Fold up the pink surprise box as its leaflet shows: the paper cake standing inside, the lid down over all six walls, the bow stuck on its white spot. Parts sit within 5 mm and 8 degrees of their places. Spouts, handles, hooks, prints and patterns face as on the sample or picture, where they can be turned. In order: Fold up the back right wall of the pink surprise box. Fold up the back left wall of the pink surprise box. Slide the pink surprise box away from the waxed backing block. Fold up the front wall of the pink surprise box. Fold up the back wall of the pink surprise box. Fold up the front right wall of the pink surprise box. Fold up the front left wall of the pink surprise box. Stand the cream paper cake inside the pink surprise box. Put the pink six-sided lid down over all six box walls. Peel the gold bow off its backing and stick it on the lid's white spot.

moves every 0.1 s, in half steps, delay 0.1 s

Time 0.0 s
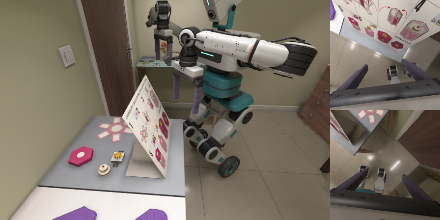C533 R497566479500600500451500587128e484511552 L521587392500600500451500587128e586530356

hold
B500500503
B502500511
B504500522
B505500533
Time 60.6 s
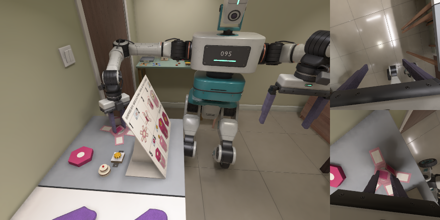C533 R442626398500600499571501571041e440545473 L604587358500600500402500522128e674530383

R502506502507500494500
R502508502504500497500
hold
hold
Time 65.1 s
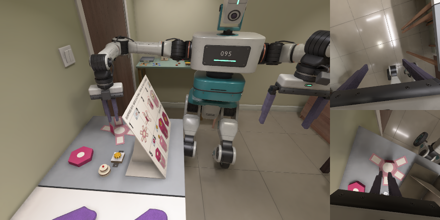C533 R439609395500600500599500513021e440542471 L604587358500600500402500522128e674530383

R506502507500538500500e501494504
R506500507500538500500
R508498507500538500500
R507500505500530500500
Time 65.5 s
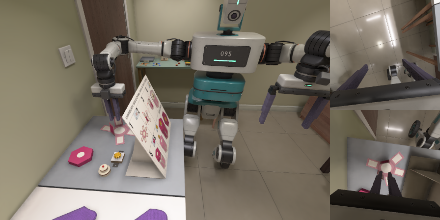C533 R441609397500600500599500484021e440541472 L604587358500600500402500522128e674530383

R505500503500520500500
R502500502500512498500
hold
hold
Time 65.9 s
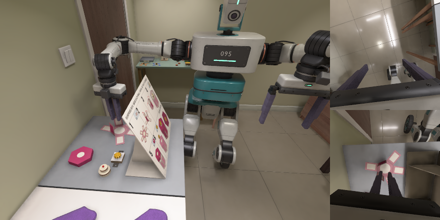C533 R441609397500600499596499473021e440541473 L604587358500600500402500522128e674530383

hold
hold
R503516504502498502500
R503536505
R503556504
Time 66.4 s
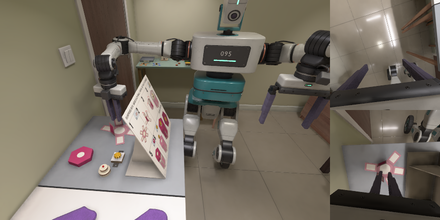C533 R442613398500600501597500474021e440542472 L604587358500600500402500522128e674530383

R500568502
R500560500
R498544500
R498530500
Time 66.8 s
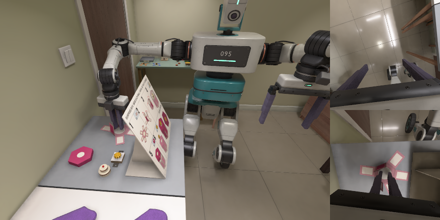C533 R442625398500600501597500474021e440544471 L604587358500600500402500522128e674530383

R500520500
R500508500
R498508500
R483506506
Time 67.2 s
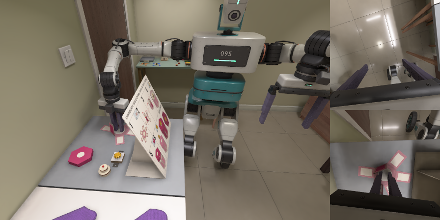C533 R442627398500600500597500474021e440544471 L604587358500600500402500522128e674530383

R464506512
R458506513
R464506512
R479506508
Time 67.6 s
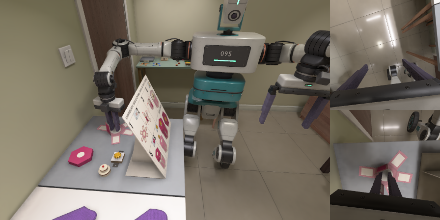C533 R435627399500600500597500475020e440545473 L604587358500600500402500522128e674530383

R491504506
R497488505
R498466502
R500438498
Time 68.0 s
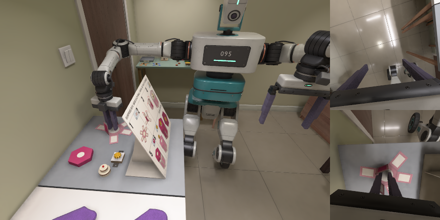C533 R433624400500600500597500474021e440545474 L604587358500600500402500522128e674530383

R500422498
R502432500
R504450499500500500540
R522474495500500500540e501488496
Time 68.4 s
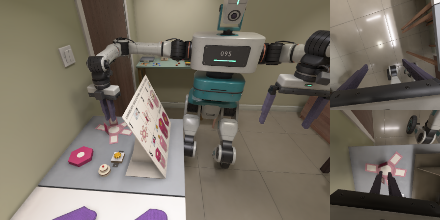C533 R434609400500600500597500474021e440543475 L604587358500600500402500522128e674530383

R543492489500500500540e501486485
R552500485502500500540
R549502488502500500540
R529502492500500500540
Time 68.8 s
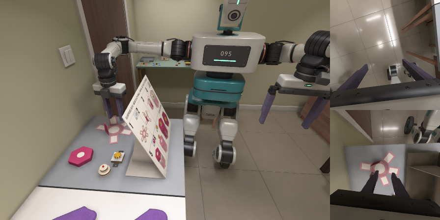C533 R444608398500600501597501474067e440541472 L604587358500600500402500522128e674530383

R510500498500500500540
R500500500500500500540
R500500500500500498522
hold
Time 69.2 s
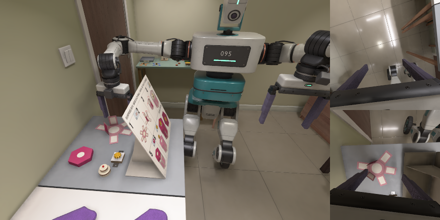C533 R445608397500600501597501474128e440541472 L604587358500600500402500522128e674530383

R500500500500500500500
hold
hold
R498516500500500500497
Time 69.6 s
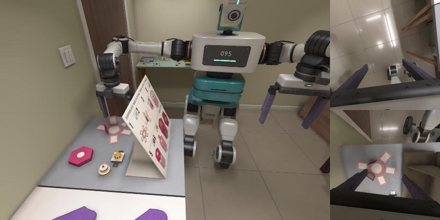C533 R445608397500600501597501474128e440541472 L604587358500600500402500522128e674530383

R498536498498502500500
R498556498
R498566498
R498558498
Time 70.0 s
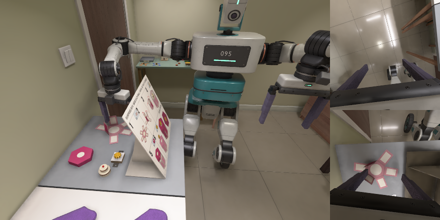C533 R444619397500600500596500473125e440543471 L604587358500600500402500522128e674530383

R498544498
R500530500
R500522500
R500514500
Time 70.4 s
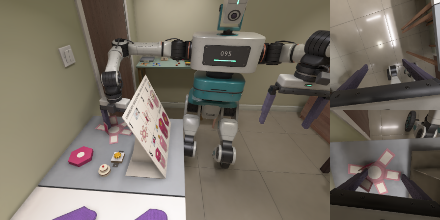C533 R444627397500600500596500473125e440544470 L604587358500600500402500522128e674530383

R500510500
R500512500
R500512500500500500497
hold
hold
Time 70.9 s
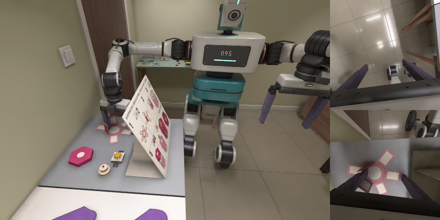C533 R444627397499600500596501473124e440544470 L604587358500600500402500522128e674530383

R500512500500500500497
hold
R498512502500500500497
hold
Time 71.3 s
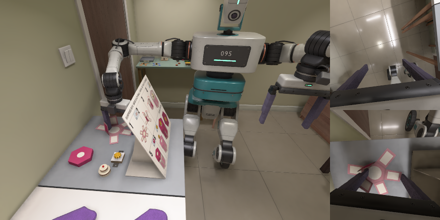C533 R444627396499600500596501473120e440544470 L604587358500600500402500522128e674530383

R498512502500500500497
hold
R498512502502500498497
hold
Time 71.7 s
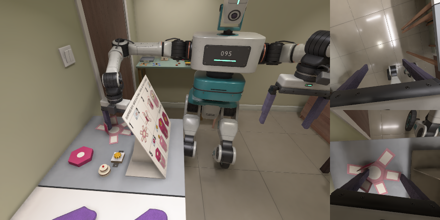C533 R444627396499600500596501473116e440544470 L604587358500600500402500522128e674530383

R496512503500500500500
hold
R497512505500500500497
hold
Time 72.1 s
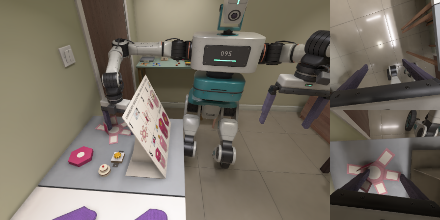C533 R445627396499600500596501473114e440544470 L604587358500600500402500522128e674530383

hold
hold
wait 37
R499502504502500498506
R501494504502500498516
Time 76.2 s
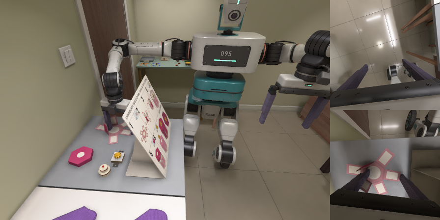C533 R445627396499600500596501473112e440544470 L604587358500600500402500522128e674530383

R506486499
R511480496
R511484496
R506490499
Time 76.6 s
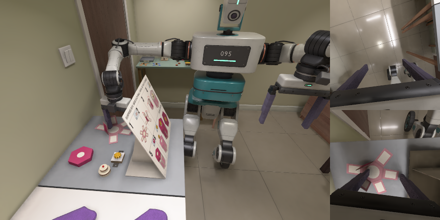C533 R446624396500600500596500473128e440544470 L604587358500600500402500522128e674530383

R502496500
hold
R500500500
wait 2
R488508502500500500497
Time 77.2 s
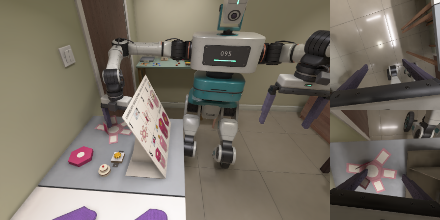C533 R447623396500600500596500473128e440544470 L604587358500600500402500522128e674530383

R479516506
R483520506
R494518501
R500516500500500502500
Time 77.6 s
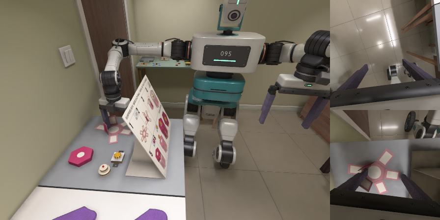C533 R443626397500600500596500473125e440544471 L604587358500600500402500522128e674530383

R500512500500500502497
R500512500
R498514500500500500497e501496496
R498516500
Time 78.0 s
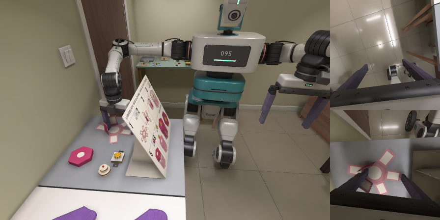C533 R444627397499600500596501473121e440544470 L604587358500600500402500522128e674530383

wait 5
R500516502500500498500
R500514502499500496500
R500514500499500494500
R500512500498500492500
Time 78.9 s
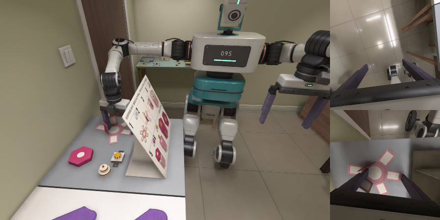C533 R444627397499600500596501473121e440544470 L604587358500600500402500522128e674530383

R500512502498500488500
R500510502497500486500
R498510502496500482500
R498510502494500481500
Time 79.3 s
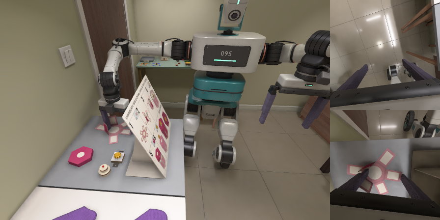C533 R443626397504600499596496473121e440544471 L604587358500600500402500522128e674530383

R498512502495500485497
hold
hold
hold
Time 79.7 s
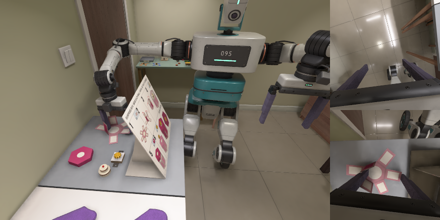C533 R443625397510599496596490473120e440545473 L604587358500600500402500522128e674530383

hold
R498514502498498488497
R496510503496498482500
R496510503496500480500
R496510503496500482497
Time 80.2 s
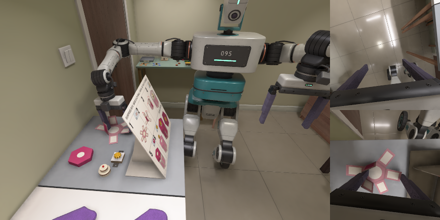C533 R443624397516598495595483473118e440545474 L604587358500600500402500522128e674530383

R497512505497498484497
R497512505497498486497
R497514505497500486497
R496514503497500486497
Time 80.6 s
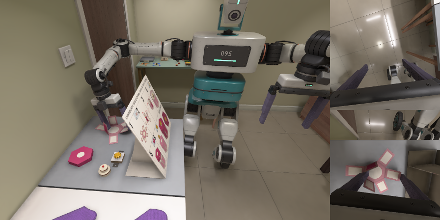C533 R442623397524597493593475474116e440545474 L604587358500600500402500522128e674530383

R497514505497500486497
R497514505498498488497
R497516505498498488497
R497516505498500488497
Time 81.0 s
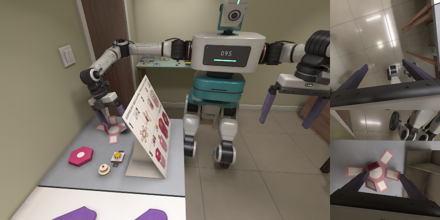C533 R442622397531595491591468475112e440546475 L604587358500600500402500522128e674530383

R495516505498500488497
R497516505498500490497
R496518503498500492497
hold
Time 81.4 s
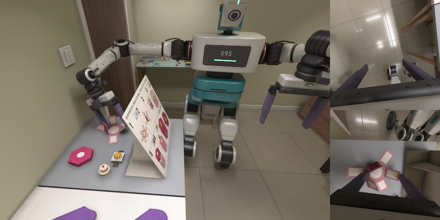C533 R441621397536593489589462475109e440546475 L604587358500600500402500522128e674530383

R498520502502500498497
hold
R500522502500500498514
R501520504
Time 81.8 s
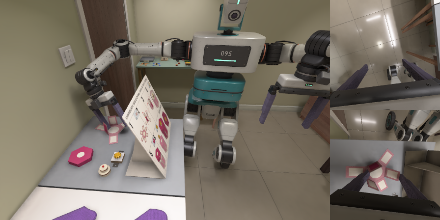C533 R441621397537592489589462475108e440546474 L604587358500600500402500522128e674530383

R503518504
R506516501502500500500
R512514499502500502500
R507520503505500513500
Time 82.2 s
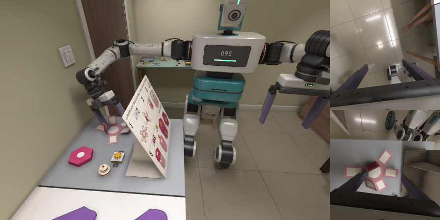C533 R442621397535593490590464475121e440546475 L605587358500600500402500522128e674530383

R509520502507498523497
R509516502510500527500
R506512501510500529500
R500516500509500531497
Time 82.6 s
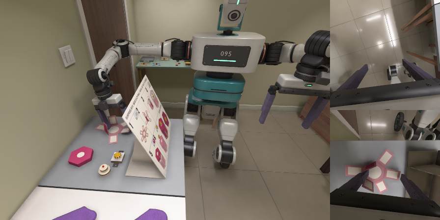C533 R443624397514599496595485473118e440545474 L604587358500600500402500522128e674530383

R494520501508500529500
R494514501504500518500
R498506500501500506500
R500506500
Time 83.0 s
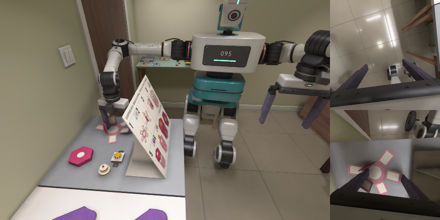C533 R442626397500600500596500473115e440545471 L604587358500600500402500522128e674530383

R500510500500500500497e501494496
R502516500
R500522502500500498497
R500522502
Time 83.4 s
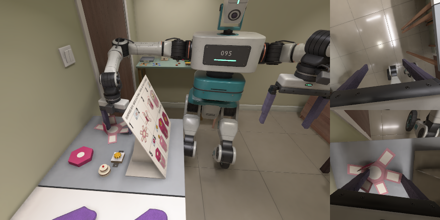C533 R442627397499600500596501473112e440544470 L604587358500600500402500522128e674530383

hold
R498518502498500490497
R498512502496500482500
R496510503495500478497
R496512503494500481497
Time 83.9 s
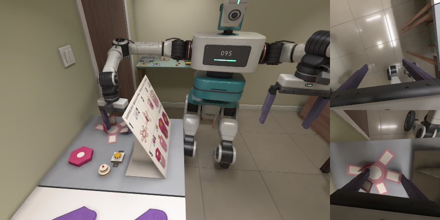C533 R442626397505600498596495473111e440544472 L604587358500600500402500522128e674530383

R495512503494500483497
R495512503496498482497
R495512503497498484497
R495514503497500486497
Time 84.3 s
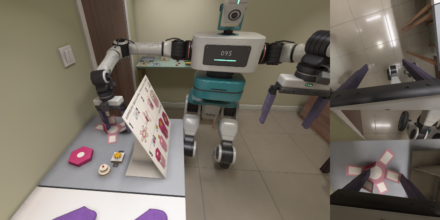C533 R441625397515599495595484473107e440545474 L604587358500600500402500522128e674530383

R495514503497500486500
R495514503497500486497
R495514503495500487497
R495516503496500489497
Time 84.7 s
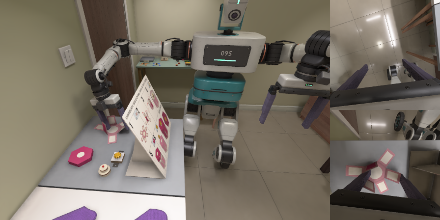C533 R441623397523597493594476474103e440545475 L604587358500600500402500522128e674530383

R495516503498498490497
R493518504498498490497
R493518504498500490500
R493518506498500490497
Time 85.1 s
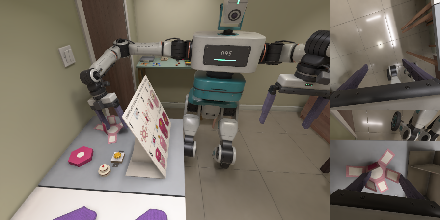C533 R440623398529595491592470475099e440546474 L604587358500600500402500522128e674530383

R493518506498500490500
R495520505498500492497
R495520505498500492497
R495520505498500492497
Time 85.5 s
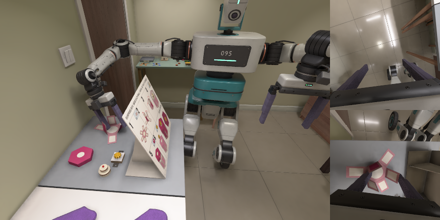C533 R439622398533594490590465475092e440546474 L604587358500600500402500522128e674530383

R495518505498500492497
R497518505498500492497
R497520505501500494497
R499520504501500496497
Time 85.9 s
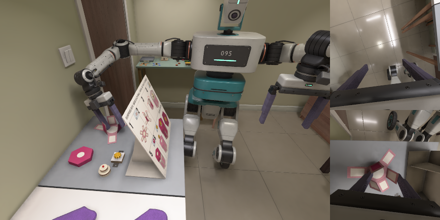C533 R438622398536593489589462475084e440546474 L604587358500600500402500522128e674530383

hold
hold
R497518505500500498490
R491518506500500498479
